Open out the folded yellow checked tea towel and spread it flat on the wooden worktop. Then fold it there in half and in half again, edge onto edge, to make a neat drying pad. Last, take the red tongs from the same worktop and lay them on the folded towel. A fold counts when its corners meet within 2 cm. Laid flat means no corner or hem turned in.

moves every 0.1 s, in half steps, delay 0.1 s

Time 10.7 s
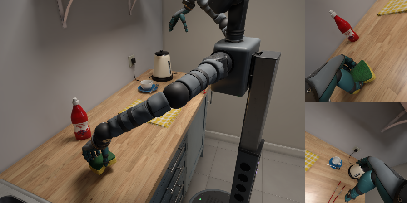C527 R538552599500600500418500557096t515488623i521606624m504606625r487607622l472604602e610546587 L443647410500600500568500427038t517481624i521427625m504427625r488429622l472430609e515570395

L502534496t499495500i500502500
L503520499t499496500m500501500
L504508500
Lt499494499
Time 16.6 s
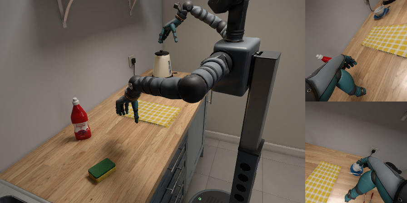C527 R519566577485591461419512558096t515488623i521606624m504606625r487607622l472604602e607550588 L470623456500600500559500419080t515501624i521406625m504405625r487405622l473406608e527562388

R457544406436514504500e485522503
R462542402429518500500e485524503
R467540402421522494500e483524502 L503498499
R470536404414526487500e481524501
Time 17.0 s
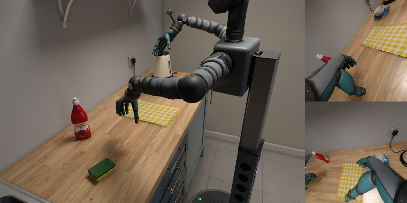C527 R509574555477561424426540554096t515488623i521606624m504606625r487607622l472604602e604555589 L470623456500600500559500419080t515501624i521406625m504405625r487405622l473406608e527562388

R471524411409532483500e481530501
R465502422407536479500e478526499
R456480435403538477500e468522496
R447464451400540475500e463520493
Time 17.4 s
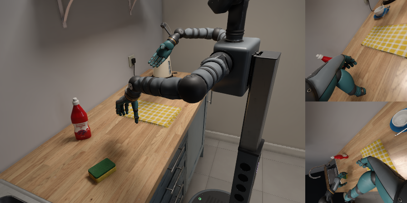C527 R500575536460504408445579528096t515488623i521606624m504606625r487607622l472604602e600560589 L470623456500600500559500419080t515501624i521406625m504405625r487405622l473406608e527562387

R445462468395540471500e465518493
R443470483392542464500
R446482496392542460500
R448498504390540456500
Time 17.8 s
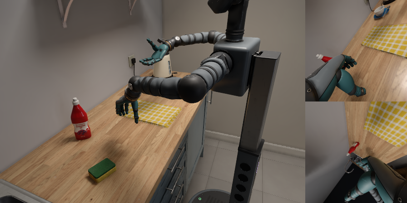C527 R486567530430456444467590470096t515488623i521606624m504606625r487607622l472604602e592564587 L470623456500600500559500419080t515501624i521406625m504405625r487405622l473406608e527561388

R449512514388540455500
R451522523390540456500
R453526532390542459500e457524479
R457530533390544463500e454518475
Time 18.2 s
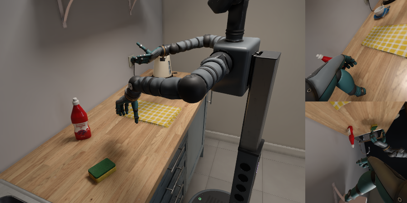C527 R473570536407464508474549417096t515488623i521606624m504606625r487607622l472604602e583568584 L470623456500600500559500419080t515501624i521406625m504405625r487405622l473406608e527561387

R462534532393546467500e453514473
R470546527395546468500e454514471
R481556519397546472500e457514470
R491562513401548473500e460514469
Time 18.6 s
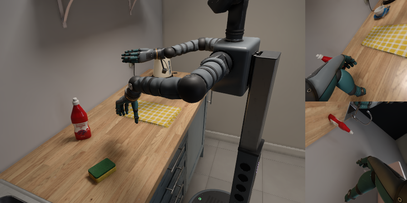C527 R464582544415514550448486416096t515488623i521606624m504606625r487607622l472604602e574572579 L470623456500600500559500419080t515501624i521406625m504405625r487405622l473406608e527561388

R501566507408550477500e461514467
R510568499414552478500e466510470
R516566491420552479500e467510468
R523562487428552482500e468512467
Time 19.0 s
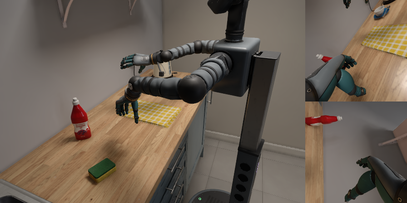C527 R465599545443565551418455465096t515488623i521606624m504606625r487607622l472604602e567574573 L470623456500600500559500419080t515501624i521406625m504405625r487405622l473406608e527562387

R530562482434554483500e473510470
R534558480443554483500e472510467
R536550476450552484500e476510469
R537544477458548486500e478510470
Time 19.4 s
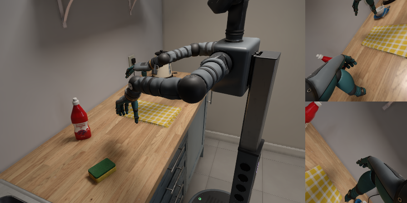C527 R473614539473592528410466527096t515488623i521606624m504606625r487607622l472604602e560577565 L470623456500600500559500419080t515501624i521406625m504405625r487405622l473406608e527561387

R539538478464546487500e482506474
R539532478471544487500e484504475
R536528479477538488500e486506476
R536522481481534490500e486508476
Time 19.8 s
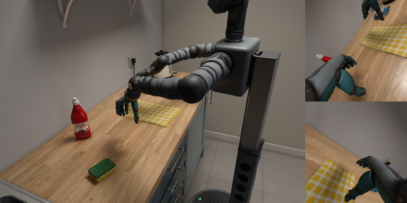C527 R481622534488598513421482558096t515488623i521606624m504606625r487607622l472604602e557578561 L470623456500600500559500419080t515501624i521406625m504405625r487405622l473406608e527562387

R532518483484530491500e488506480
R528514486489526492500e490506481
R524510490492520493500e491502484
R520506493494516494500e492500486
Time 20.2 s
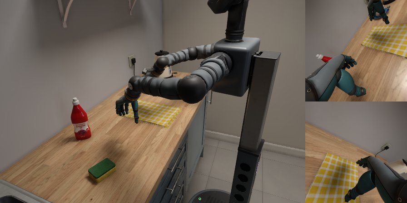C527 R487626530496600504435494576096t515488623i521606624m504606625r487607622l472604602e555580557 L470623456500600500559500419080t515501624i521406625m504405625r487405622l473406608e527562387

R515504494496510495500
R508502498498504499500
R506500501500502500500
hold
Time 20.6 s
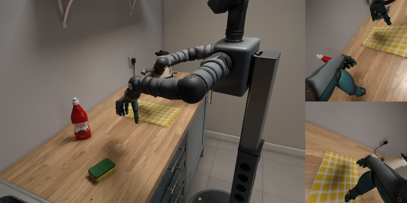C527 R489627529498600502440498580096t515488623i521606624m504606625r487607622l472604602e554580556 L470623456500600500559500419080t515501624i521406625m504405625r487405622l473406608e527562387

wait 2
R503500499
R503502499
R504510500
R504524500
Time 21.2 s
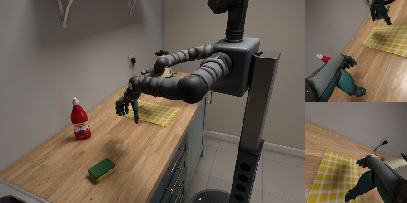C527 R489627529499600502440498580096t515488623i521606624m504606625r487607622l472604602e554581556 L470623456500600500559500419080t515501624i521406625m504405625r487405622l473406608e527562387

R504546502
R504564502
R506574501
R504574500e506530489
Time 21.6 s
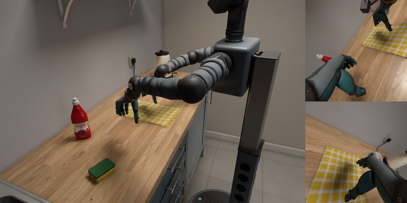C527 R490639529499600502440498580096t515488623i521606624m504606625r487607622l472604602e555586555 L470623456500600500559500419080t515501624i521406625m504405625r487405622l473406608e527562387

R504562500e504524488
R504546502e507530488
R504536500e509534487
R503532499
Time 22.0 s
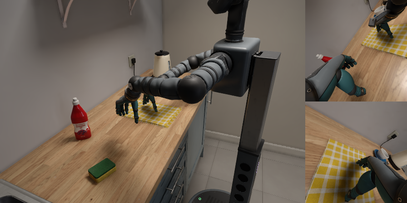C527 R490652529499600502440498580096t515488623i521606624m504606625r487607622l472604602e557592553 L470623456500600500559500419080t515501624i521406625m504405625r487405622l473406608e527562387

R503528499
R504522502
R504510502
hold
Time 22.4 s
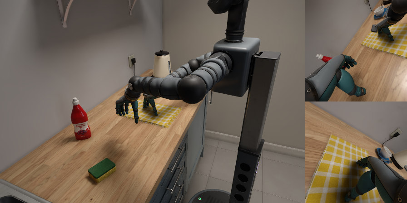C527 R490657529499600502440498580096t515487623i521606624m504606625r487607622l472604602e558597551 L470623456500600500559500419080t515501624i521406625m504405625r487405622l473406608e527562387

hold
R503502499500496500500
R503502499500490500500
R502502501500480500500
R500502500500472500500t500501500
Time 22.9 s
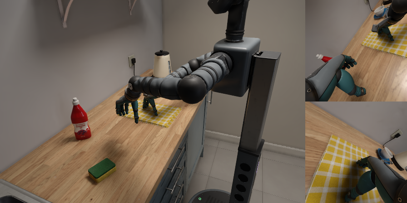C527 R490657529499600502437498578096t515487623i521606624m504606625r487607622l472604602e558597551 L470623456500600500559500419080t515501624i521406625m504405625r487405622l473406608e527562388

R500502500500466500500m501501500
R500502500500464500500
R500502500500462500500
R500502500500462500500t498501501
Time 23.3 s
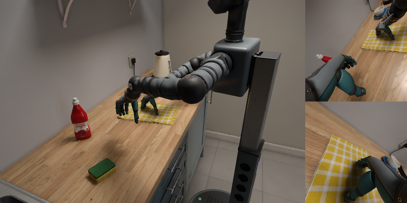C527 R489657529498600501421498561096t516487623i521606624m504606625r487607622l472604602e561596556 L470623456500600500559500419080t515501624i521406625m504405625r487405622l473406608e527562388

R500502500500462500500e510486524
R498502499500460500500
R498502499500460500500t498501500
R500502500500462500500t498501500
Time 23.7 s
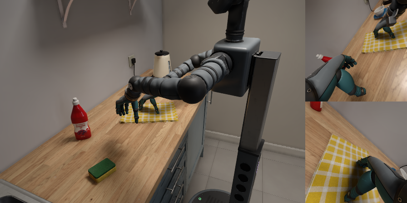C527 R488657528498600501407498536096t516488623i521606624m504606625r487607622l472604602e563593561 L470623456500600500559500419080t515501624i521406625m504405625r487405622l473406608e527562388

R499502502499462502500t498501500
R499502502499462502500t498501500
R499502502500462500500
R498502499500462500500e496478507
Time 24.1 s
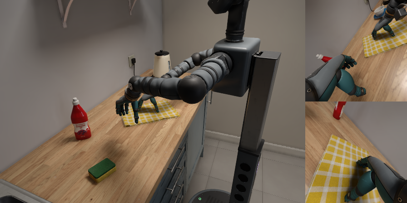C527 R486657528498600500400498505096t515488623i521606624m504607625r487607622l472604602e565590566 L470623456500600500559500419080t515501624i521406625m504405625r487405622l473406608e527562388

R498502499500462500500t498502500
R500502500500460500500
R500502500500460500500
R500504500500462500500t499502500
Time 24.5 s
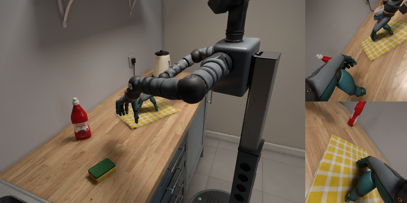C527 R485657527498600499402498480096t514488623i521606624m504607625r487607622l472604602e564587567 L470623456500600500559500419080t515501624i521406625m504405625r487405622l473406608e527562388

R498502499500462500500m501499501
R498502499499462502500t500502500
R499502497499462502500t500503501
R499502497500462500500
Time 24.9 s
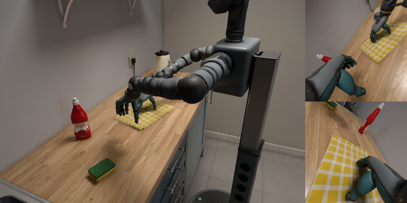C527 R484657527498600499411498454096t515490623i521606624m504607625r487607622l472604602e563586565 L470623456500600500559500419080t515501624i521406625m504405625r487405622l473406608e527562388

R501504498500464500500
R501504498500468500500m500499500
R503504499500474500500t498502500
R505504498500482500500
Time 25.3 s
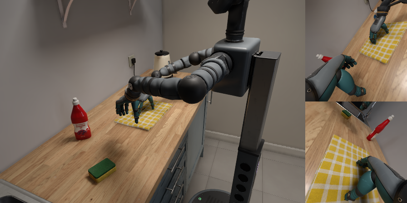C527 R483657527498600498425498433096t516490623i521606624m504607626r487607622l472604602e561590561 L470623456500600500559500419080t515501624i521406625m504405625r487405622l473406608e527562388

Rt497502500m501499500
hold
hold
Rm501498500
hold
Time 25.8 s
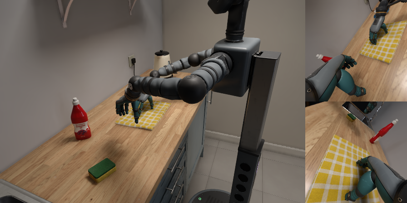C527 R483657527498600498431498428096t515490623i521606624m504607625r487607622l472604602e560591560 L470623456500600500559500419080t515501624i521406625m504405625r487405622l473406608e527562388

hold
R504490500t499511503i500498501m500496500r500497500l500498501 L508498511t500497500i500504500m500503500r500502500l499503501
R506476501t500515502i500492501m500491500r500492500l500494503 L511498526t500491500i500510500m500509500r500508500l500509502
R509450505t500516501i500489501m500487500r500488500l500492504 L518500551t500488500i500513500m500512500r500511500l500513501
R513432509499502502500i500487500m500487500r500488500e508458532 L524502570502502501500t500488500i500513500m500512500r500511500
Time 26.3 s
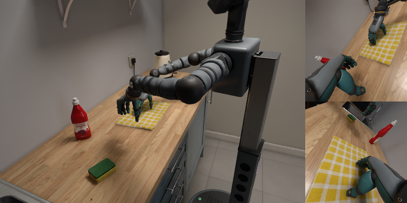C527 R483654527499600499431498428083t515502625i521600626m504600625r488601622l472600604e561590561 L471623460500600500559500419069t515495624i521413625m504411625r487410622l473415610e526562388

R525436525500512500500t500508500i500489500m500487501r500488500l500495502 L527506581502508501500t500489500i500507500m500512500r500512500l499505498
R541454538498524499500t500510500i500488500m500488500r500488500l501493503 L529510584500516500500t500491500i500505500m500505500r500506500l499500499
R553468549498532499500t500511500i500488500m500488500r500488500l501489503 L530514587499522502500t500497500i500504500m500505500r500505500l500502500
R558474557500536500500t500509500i500489500m500488500r500488500l500485502 L531518590502524501500t500497500r500503500l500502500
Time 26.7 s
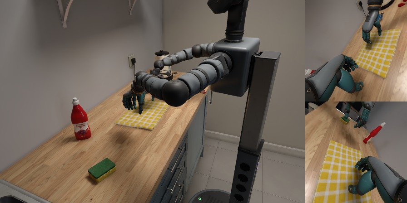C527 R489642533498600498422497437055t515514625i521584626m504583625r488585622l472592608e567580571 L477625478500600500552500414044t515482624i521423625m504423625r487422622l472421609e516567394

R559478559501538498500t500498500i500499500m500499500r500493500 L531520590502524501500m500502500
R560478557499536497500t501514497i500492499m500496499r500494500l500491499e562468541 L529518589502524501500t500499500e448532570
R560478557499536497500t500500499i500497500m500497500r500498500l500501500e563470534 L529518589502524501500t500497499i500502500m500501500e453526570
R561478560499536497500t500502500i500495500r500497500l500497500e566476529 L529518589502524501500t499500500i500500501e458530577
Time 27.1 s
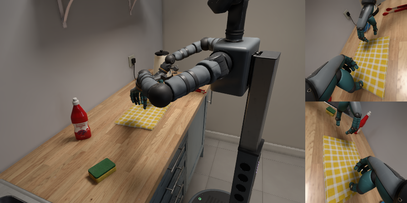C527 R501637547498600499408498461037t515523624i521575625m504576625r488575622l472577609e581573583 L482629498500600501535501406041t515481624i521426625m504425625r487424622l473423609e505575407

R561480560498536499500t501507499i500495500m500498500 L531518590502524501500i500500501e463532580
R559480559500536500500t502523494i500488497m500495498 L531518590502524501500t500501500i500499500
R560480557501536498500t500502500i500498500m500498500 L529518589502524501500
R560476557499536497500t499490502i500504501m500500501 L529518589502524501500
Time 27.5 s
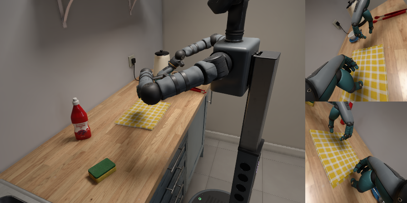C527 R514632560498600499401498487017t516536621i521566624m505571624r488573622l472575609e597569589 L489634518500600502517502401040t515481624i521426626m504426625r487425622l473423609e497581424

R559478559499536497500 L529518589502522501500
R559480559501536498500 L529518589502522501500
R558480557501536498500e560490498 L529518589502524501500
R558478557501536498500e556488496 L528518586502524501500
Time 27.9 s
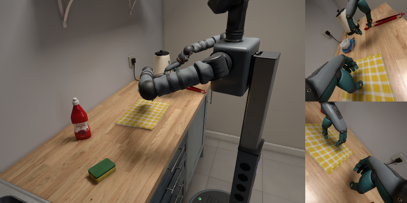C527 R527627574499600500401499515035t515522624i521572626m504572626r488573622l472575609e613567591 L494638538500600502499502400040t515480624i521425625m504426625r487425622l473423609e494586444

R553480554501532498500e553492495 L525516580502522501500
R546484545500528500500 L522514569502518501500
R533486532500522500500 L517510548502512501500
R521490516501512498500 L511504526503508499500
